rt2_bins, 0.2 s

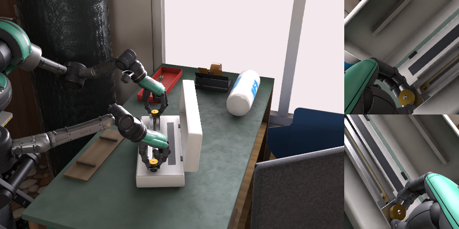R 651 -92 84, -1 -1 -100, 79 61 -1, 20, tips 13 28 124, 24 63 125, 6 62 125, -10 41 63, -21 40 57. L 601 217 85, -1 0 -100, -100 -3 1, 19, tips 15 -28 124, 24 -64 126, 6 -59 124, -10 -40 63, -21 -40 57. Base. Camera 855 -1092 847, -12 85 -50, 99 14 -1

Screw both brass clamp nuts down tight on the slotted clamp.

0 128 128 128 127 127 56 244 129 131 127 128 126 127 128 126 127 128 128 127 129 129 127 128 128 128 128 127 56 245 128 128 128 128 128 128 128 128 128 128 128 126 129 128 127 128 128 128
